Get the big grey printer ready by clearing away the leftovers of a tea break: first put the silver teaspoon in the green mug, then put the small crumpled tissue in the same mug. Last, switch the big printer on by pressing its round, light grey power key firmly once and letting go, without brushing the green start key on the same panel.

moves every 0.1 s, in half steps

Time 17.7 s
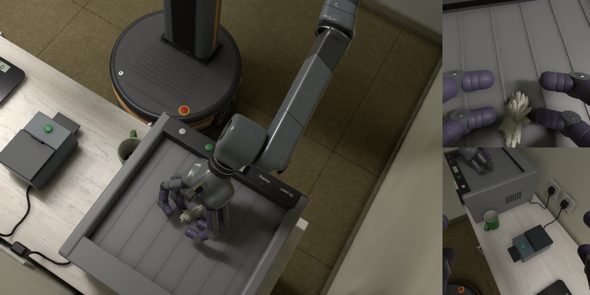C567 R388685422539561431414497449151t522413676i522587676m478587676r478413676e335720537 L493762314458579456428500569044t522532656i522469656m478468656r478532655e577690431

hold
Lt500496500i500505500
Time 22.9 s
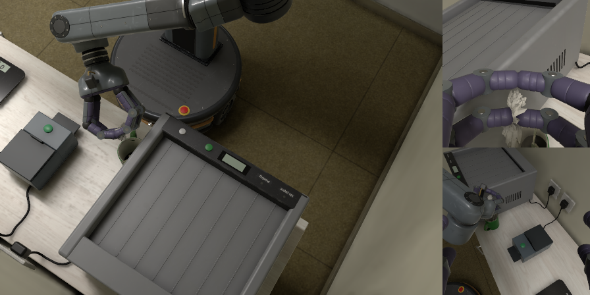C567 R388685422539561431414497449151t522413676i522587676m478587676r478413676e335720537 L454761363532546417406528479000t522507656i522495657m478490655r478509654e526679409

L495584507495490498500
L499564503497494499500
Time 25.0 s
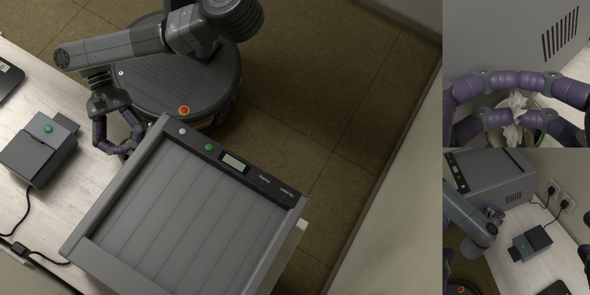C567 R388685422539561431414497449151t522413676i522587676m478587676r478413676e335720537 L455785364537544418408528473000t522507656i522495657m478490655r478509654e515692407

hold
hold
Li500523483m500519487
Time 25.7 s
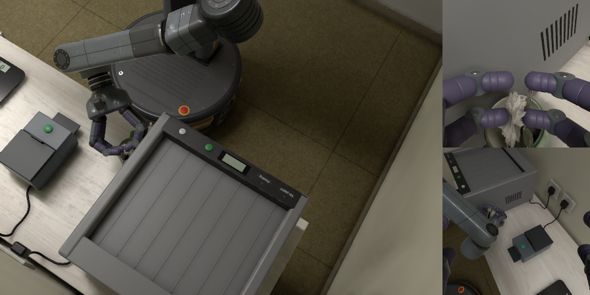C567 R388685422539561431414497449151t522413676i522587676m478587676r478413676e335720537 L455785364537544418408528473019t522522656i522484655m478479655r478520655e515692407

Lt500513502i500482502m500485502r500516502
Lm500494500r500506500
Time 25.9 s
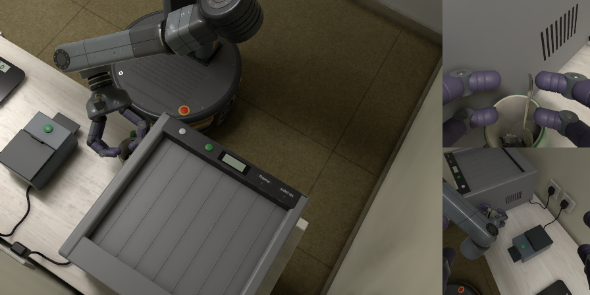C567 R388685422539561431414497449151t522413676i522587676m478587676r478413676e335720537 L455785364537544418408528473036t522529657i522473656m478470656r478530656e515692407

Lt500502500m500499500
Lr500499500
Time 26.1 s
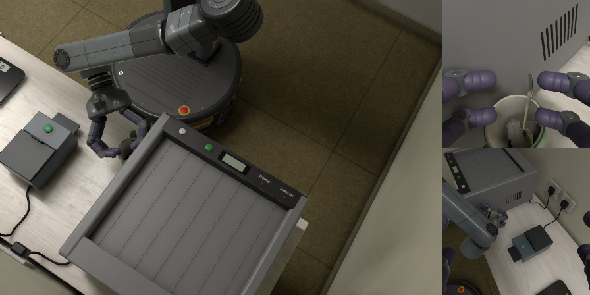C567 R388685422539561431414497449151t522413676i522587676m478587676r478413676e335720537 L455785364537544418408528473040t522530657i522471656m478470656r478530656e515692407

hold
L500496500
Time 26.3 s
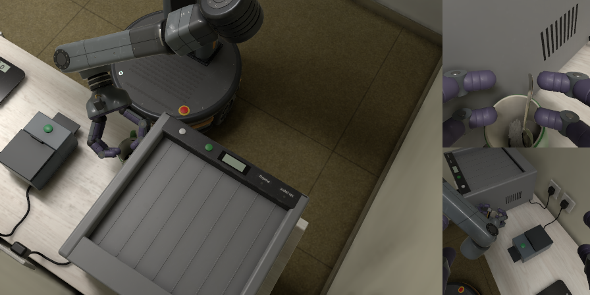C567 R388685422539561431414497449151t522413676i522587676m478587676r478413676e335720537 L455785364537544418408528473040t522530656i522470656m478470656r478530656e515692407

L499474503501502502500
L498448505504502503500
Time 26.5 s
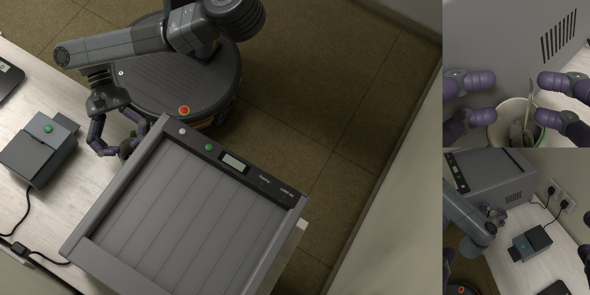C567 R388685422539561431414497449151t522413676i522587676m478587676r478413676e335720537 L455782364536545418407527475040t522530656i522470656m478470656r478530656e517691407

L498422508506502503500
L496406509507502505500
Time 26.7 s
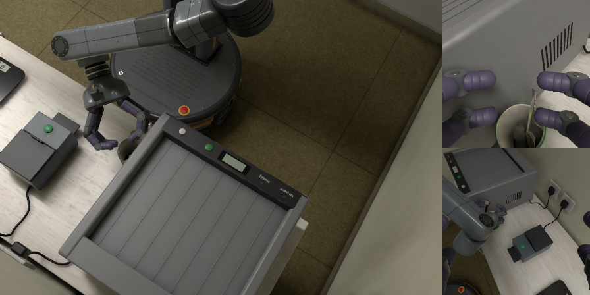C567 R388685422539561431414497449151t522413676i522587676m478587676r478413676e335720537 L455772365534547419407527476040t522530656i522470656m478470656r478530656e521687407

L496398509506502506500
L498398508507504505500
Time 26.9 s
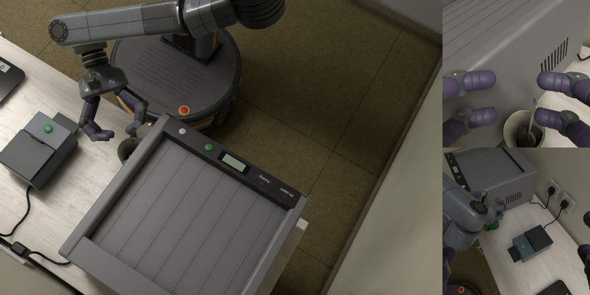C567 R388685422539561431414497449151t522413676i522587676m478587676r478413676e335720537 L454761366532550419406525478040t522529656i522470656m478470656r478530656e526681408

L502400508508504507500
L514404508511504508500e566458521
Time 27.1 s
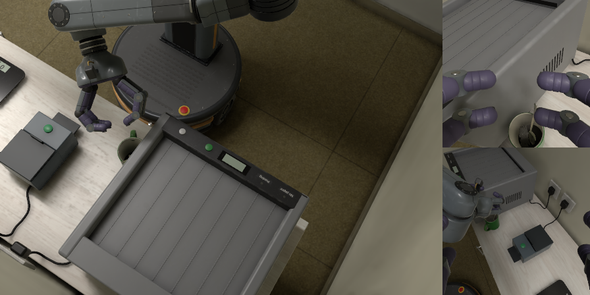C567 R388685422539561431414497449151t522413676i522587676m478587676r478413676e335720537 L454750367529554421404523481040t522529656i522470656m478470656r478530656e532677410

L538412507516508512500
L560426506519510515500
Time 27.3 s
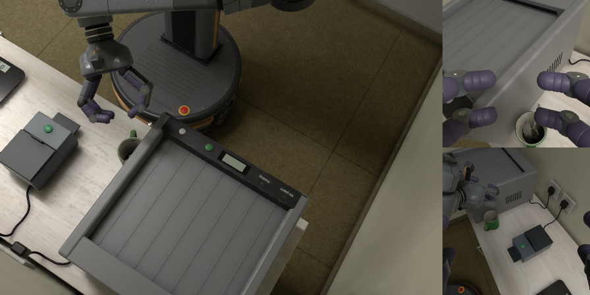C567 R388685422539561431414497449151t522413676i522587676m478587676r478413676e335720537 L459741368523561424403519486040t522529656i522470656m478470656r478530656e543673414

L575454504519510515500e628508555
L578480501519508515500
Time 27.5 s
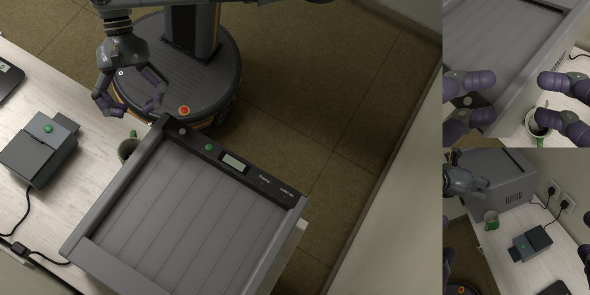C567 R388685422539561431414497449151t522413676i522587676m478587676r478413676e335720537 L467737369516567428401514491040t522529656i522470656m478470656r478530656e558674420

L574496498517508514500
L574504498517508514500
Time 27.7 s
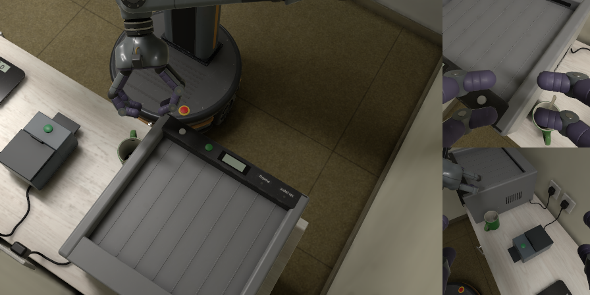C567 R388685422539561431414497449151t522413676i522587676m478587676r478413676e335720537 L475738369510572432401509495040t522529656i522470656m478470656r478530656e570680427

L577510499517508514500
L574510498516508512500
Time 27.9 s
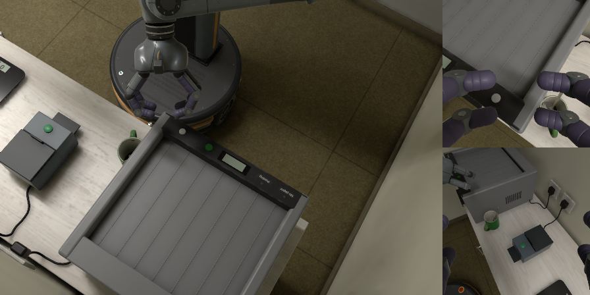C567 R388685422539561431414497449151t522413676i522587676m478587676r478413676e335720537 L483739369504577436400504499040t522529656i522470656m478470656r478530656e581687436

L565512499515508510500
L543508499510504506500
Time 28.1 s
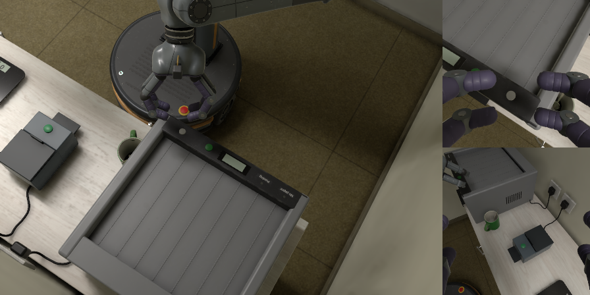C567 R388685422539561431414497449151t522413676i522587676m478587676r478413676e335720537 L490740369499580440400500502040t522529656i522470656m478470656r478530656e588694445

hold
L500500500
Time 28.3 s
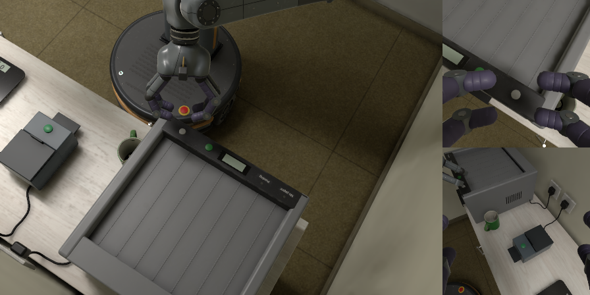C567 R388685422539561431414497449151t522413676i522587676m478587676r478413676e335720537 L491740369498581441400500502040t522529656i522470656m478470656r478530656e590696447

hold
hold
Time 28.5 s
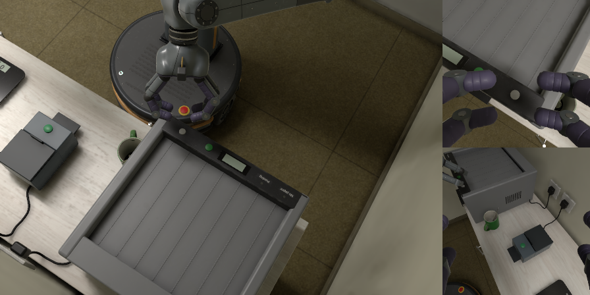C567 R388685422539561431414497449151t522413676i522587676m478587676r478413676e335720537 L490740369499581441400500502040t522529656i522470656m478470656r478530656e590696447

Lt500494504i500502504m500503504r500497504
Lt500474511i500504516m500504516r500496516
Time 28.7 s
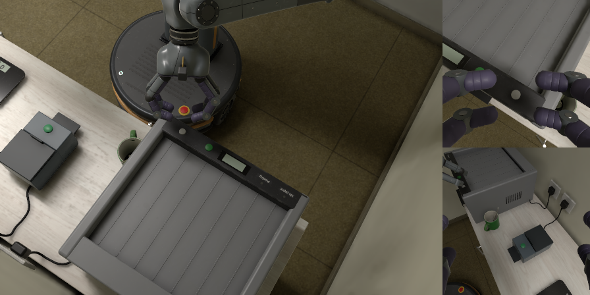C567 R388685422539561431414497449151t522413676i522587676m478587676r478413676e335720537 L491740369499581441400500502036t522525659i522471659m478471659r478529659e590696447

Lt500453512i500514526m500514526r500486526
Lt500440500i500517523m500517524r500483524
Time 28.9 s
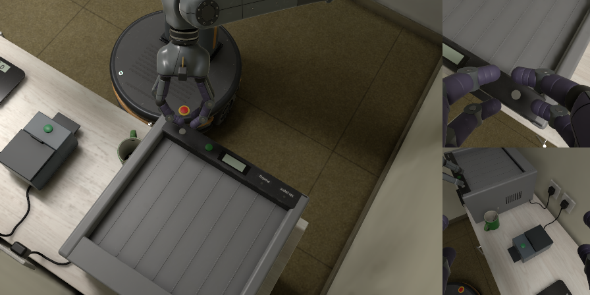C567 R388685422539561431414497449151t522413676i522587676m478587676r478413676e335720537 L491740369499581441400500502000t522493671i522474680m478475680r478525680e590696447

Lt500449489m500515512r500485512
Lt500468486i500512503
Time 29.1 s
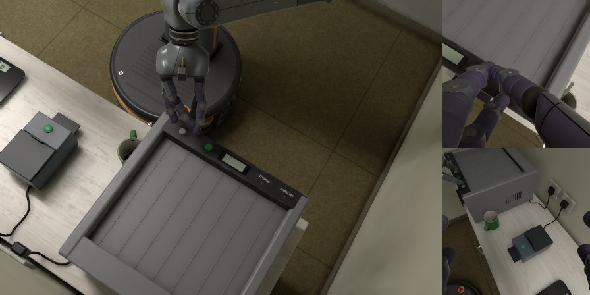C567 R388685422539561431414497449151t522413676i522587676m478587676r478413676e335720537 L491740369499581441400500502000t522474673i522463689m478484686r478516687e590696447

Lt500475482m500505500r500495500
Lt498489491i500516498m500504498r500496498
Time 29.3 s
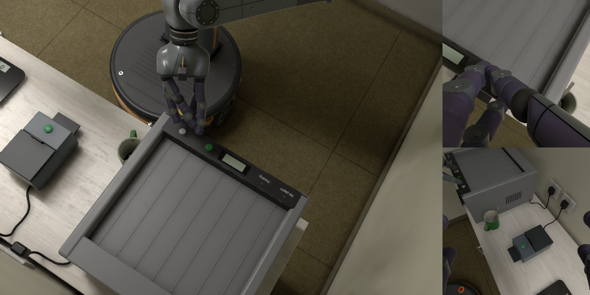C567 R388685422539561431414497449151t522413676i522587676m478587676r478413676e335720537 L491740369499581441400500502000t522472672i522461689m478487686r478513686e590696447

Lt492498496i500529486m500508488r500492488
Lt485515502i500533465m500506468r500493467
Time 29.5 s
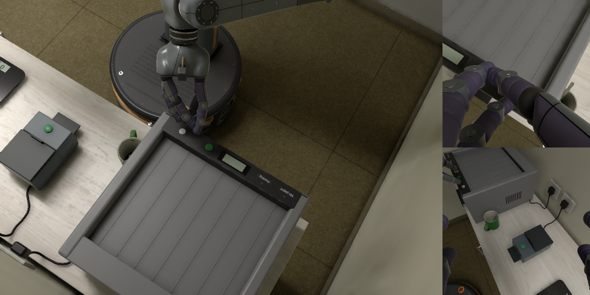C567 R388685422539561431414497449151t522413676i522587676m478587676r478413676e335720537 L491740369499581441400500502000t518475673i522467685m478492679r478508679e590696447

Lt484527504i500520448m500496451r500504451
Lt488521502i500514455m500494456r500506457
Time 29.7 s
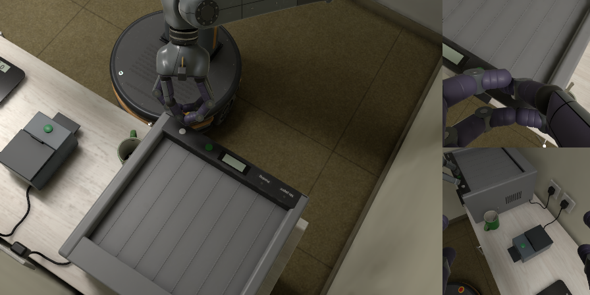C567 R388685422539561431414497449151t522413676i522587676m478587676r478413676e335720537 L491740369499581441400500502000t505494676i522488648m478491646r478509646e590696447

Lt496509499m500495478r500505478
Lt496505499i500497491m500496492r500504492
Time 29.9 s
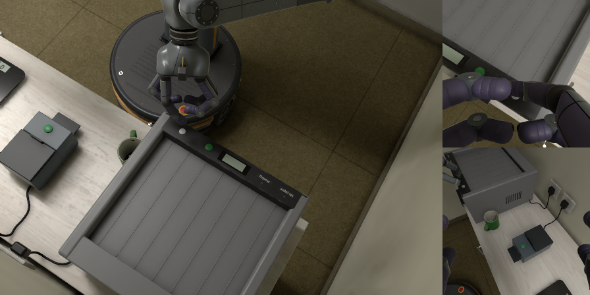C567 R388685422539561431414497449151t522413676i522587676m478587676r478413676e335720537 L491740369499581441400500502000t503498675i522485636m478488633r478512633e590696447

Lm500498497r500502497
Lt498503500i500500496r500501497
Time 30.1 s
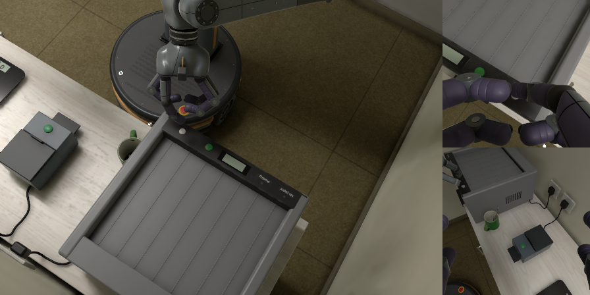C567 R388685422539561431414497449151t522413676i522587676m478587676r478413676e335720537 L491740369499581441400500502000t501502675i522485632m478487630r478513631e590696447

L500512500t499500500i500501498
L500530500
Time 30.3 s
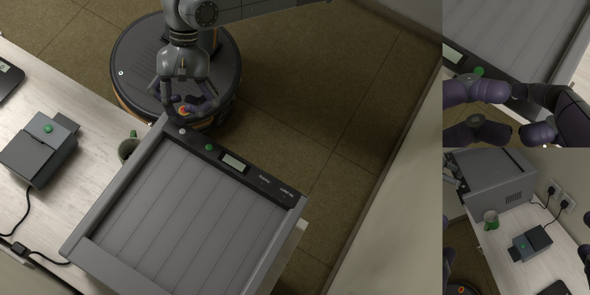C567 R388685422539561431414497449151t522413676i522587676m478587676r478413676e335720537 L491742369499581441400500502000t500502675i522485631m478486630r478513630e590696447

L500544500t500499501i500501499
L500550500t500500501
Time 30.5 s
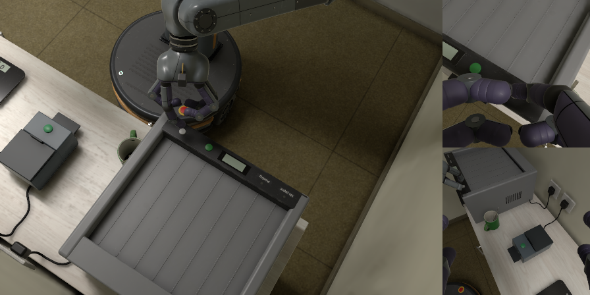C567 R388685422539561431414497449151t522413676i522587676m478587676r478413676e335720537 L491748369499581441400500502000t500501676i522486631m478486630r478513630e590696447

L500544500t500499501i500501499
L500532500
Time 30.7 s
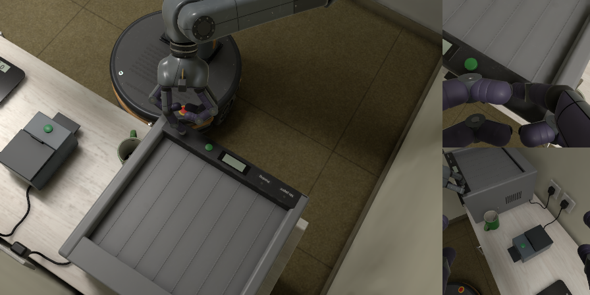C567 R388685422539561431414497449151t522413676i522587676m478587676r478413676e335720537 L491752369499581441400500502000t500501676i522486630m478486630r478513630e590696447

L498522501
L500516500
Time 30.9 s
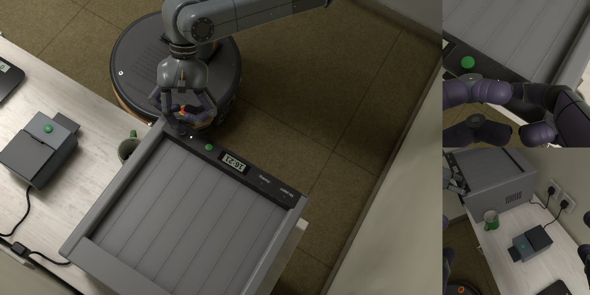C567 R388685422539561431414497449151t522413676i522587676m478587676r478413676e335720537 L490753369499580440400500502000t501498676i522486630m478486630r478513630e590696447

L503516501
L504516500
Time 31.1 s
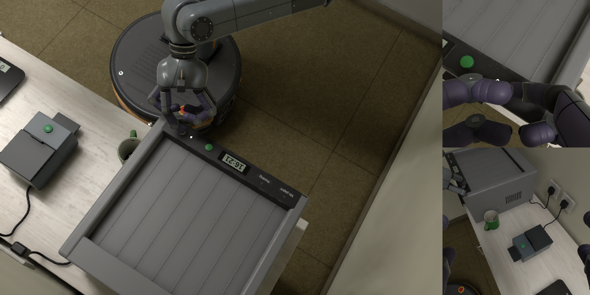C567 R388685422539561431414497449151t522413676i522587676m478587676r478413676e335720537 L490753369499580440400500502000t501498675i522486630m478486630r478513630e590696447

Lt499503501
Lt498504501
hold
L504500498
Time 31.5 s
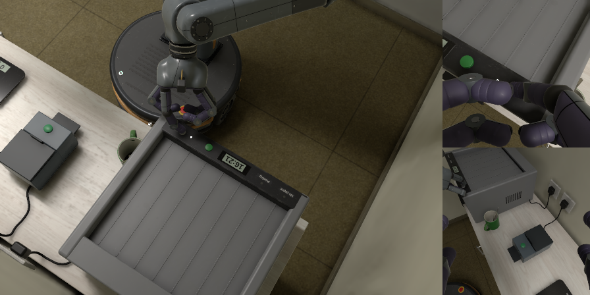C567 R388685422539561431414497449151t522413676i522587676m478587676r478413676e335720537 L490753369499580440400500502000t501498675i522486630m478486630r478513630e590696447

L504478500t497504502
L502446508
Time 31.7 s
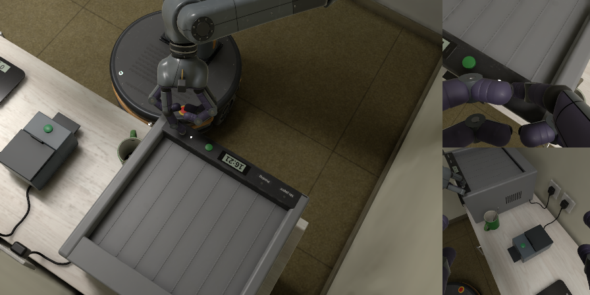C567 R388685422539561431414497449151t522413676i522587676m478587676r478413676e335720537 L491752369499581441400500502000t500501676i522486630m478486630r478513630e590696447

L500422521t499500500
L502418545t501500500
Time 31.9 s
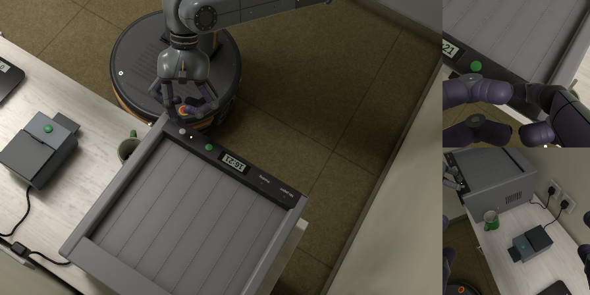C567 R388685422539561431414497449151t522413676i522587676m478587676r478413676e335720537 L491743371499581441400500502000t499502677i522486630m478486630r478513630e590696448

L501428565t501499500e509514516
L502438579t501501500
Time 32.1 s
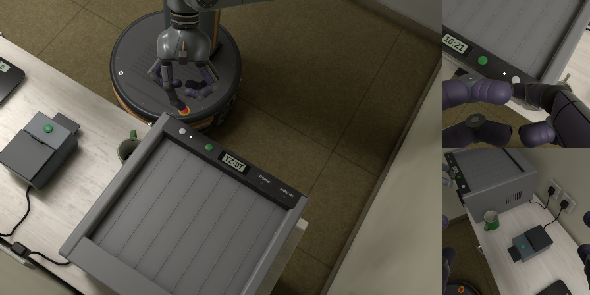C567 R388685422539561431414497449151t522413676i522587676m478587676r478413676e335720537 L491735378499580441400500502000t499502677i522486630m478486630r478513630e591697450

L503442585t501499499
L501452577
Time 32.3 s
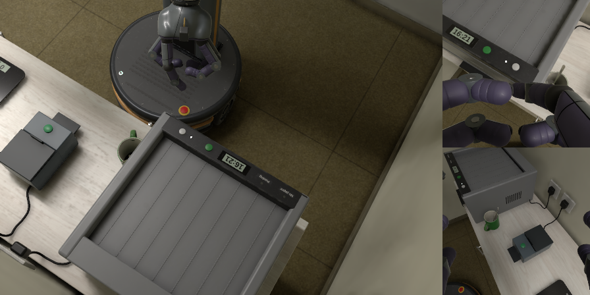C567 R388685422539561431414497449151t522413676i522587676m478587676r478413676e335720537 L491728387498580440400500502000t500502677i522486630m478486630r478513630e592699452

L500462564
L500476538t500499500
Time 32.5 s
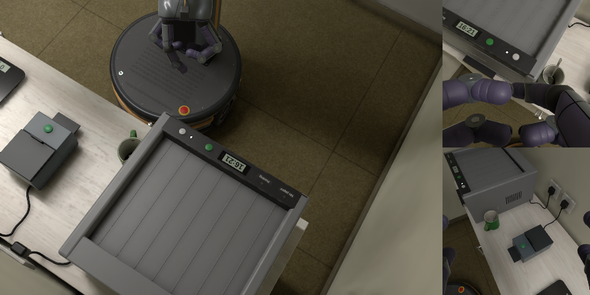C567 R388685422539561431414497449151t522413676i522587676m478587676r478413676e335720537 L491724395499580440400500502000t500501676i522486630m478486630r478513630e593699452

L500492513
hold
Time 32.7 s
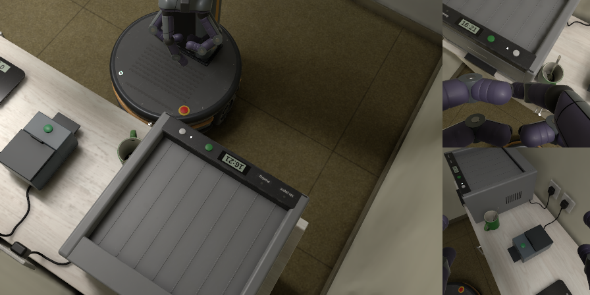C567 R388685422539561431414497449151t522413676i522587676m478587676r478413676e335720537 L491723396499580440400500502000t500500676i522486630m478486630r478513630e593699452

hold
hold
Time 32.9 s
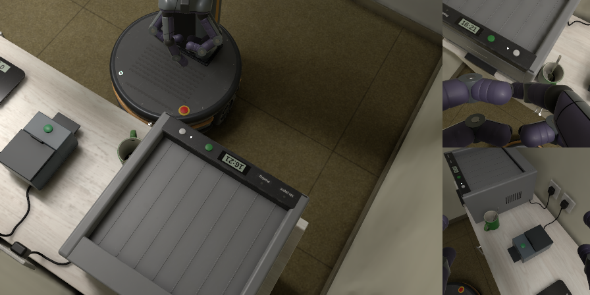C567 R388685422539561431414497449151t522413676i522587676m478587676r478413676e335720537 L491723396499581441400500502000t500500676i522486630m478486630r478513630e593699452

Lt502507503i500498508m500498508r500502508
Lt507531509i500485530m500485530r500516530
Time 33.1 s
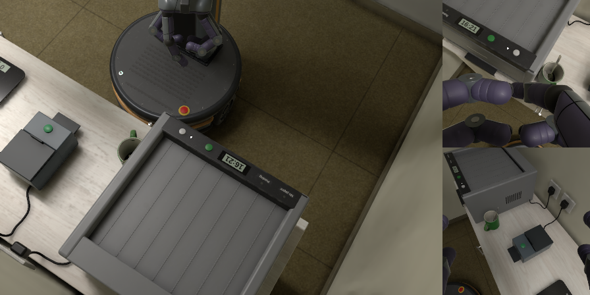C567 R388685422539561431414497449151t522413676i522587676m478587676r478413676e335720537 L491723396499581441400500502000t501501677i522486632m478486632r478514632e593698452

Lt513559507i500455544m500455544r500546544
L500500500t518571497i500435534m500435534r500565534
